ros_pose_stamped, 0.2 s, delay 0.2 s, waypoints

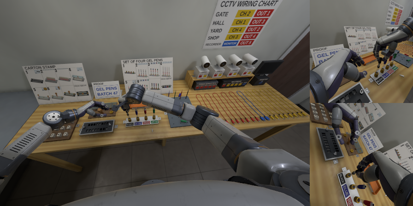R 540 120 145, 1 3 -100, 76 65 3, 7, tips 16 36 124, 24 57 125, 6 57 125, -10 42 59, -22 41 53. L 532 241 154, 3 -73 -68, -92 25 -30, 24, tips 15 -27 124, 21 -66 126, 4 -66 126, -12 -67 122, -27 -69 109. Base. Head -7 49. Camera 127 -9 654, 66 -8 -75, -12 -99 0
right_pose: {position: {x: 0.5397, y: 0.1196, z: 0.1449}, orientation: {x: -0.420, y: -0.907, z: -0.017, w: 0.001}}
right_gripper: {position: 0.0065}
right_thumb: {thumb_x: 0.0157, thumb_y: 0.0356, thumb_z: 0.1243}
right_index: {index_x: 0.0239, index_y: 0.0570, index_z: 0.1254}
right_middle: {middle_x: 0.0061, middle_y: 0.0572, middle_z: 0.1252}
right_ring: {ring_x: -0.0098, ring_y: 0.0420, ring_z: 0.0592}
right_little: {little_x: -0.0217, little_y: 0.0410, little_z: 0.0532}
left_pose: {position: {x: 0.5317, y: 0.2410, z: 0.1544}, orientation: {x: 0.511, y: -0.761, z: 0.340, w: 0.209}}
left_gripper: {position: 0.0238}
left_thumb: {thumb_x: 0.0151, thumb_y: -0.0275, thumb_z: 0.1243}
left_index: {index_x: 0.0209, index_y: -0.0661, index_z: 0.1256}
left_middle: {middle_x: 0.0041, middle_y: -0.0665, middle_z: 0.1256}
left_ring: {ring_x: -0.0124, ring_y: -0.0669, ring_z: 0.1217}
left_little: {little_x: -0.0275, little_y: -0.0690, little_z: 0.1092}
base: {forward: 0.0000, left: 0.0000, turn_left: 0.000}
head: {pan: -0.120, tilt: 0.849}

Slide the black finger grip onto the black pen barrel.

right_pose: {position: {x: 0.5397, y: 0.1196, z: 0.1229}, orientation: {x: -0.420, y: -0.907, z: -0.018, w: 0.002}}
right_gripper: {position: 0.0000}
right_thumb: {thumb_x: 0.0160, thumb_y: 0.0416, thumb_z: 0.1224}
right_index: {index_x: 0.0232, index_y: 0.0529, index_z: 0.1241}
right_middle: {middle_x: 0.0060, middle_y: 0.0553, middle_z: 0.1242}
right_ring: {ring_x: -0.0106, ring_y: 0.0419, ring_z: 0.0596}
right_little: {little_x: -0.0213, little_y: 0.0406, little_z: 0.0536}
left_pose: {position: {x: 0.5316, y: 0.2408, z: 0.1547}, orientation: {x: 0.513, y: -0.762, z: 0.335, w: 0.208}}
left_gripper: {position: 0.0242}
left_thumb: {thumb_x: 0.0152, thumb_y: -0.0271, thumb_z: 0.1243}
left_index: {index_x: 0.0214, index_y: -0.0662, index_z: 0.1256}
left_middle: {middle_x: 0.0041, middle_y: -0.0665, middle_z: 0.1254}
left_ring: {ring_x: -0.0124, ring_y: -0.0672, ring_z: 0.1217}
left_little: {little_x: -0.0274, little_y: -0.0687, little_z: 0.1092}
base: {forward: 0.0000, left: 0.0003, turn_left: 0.000}
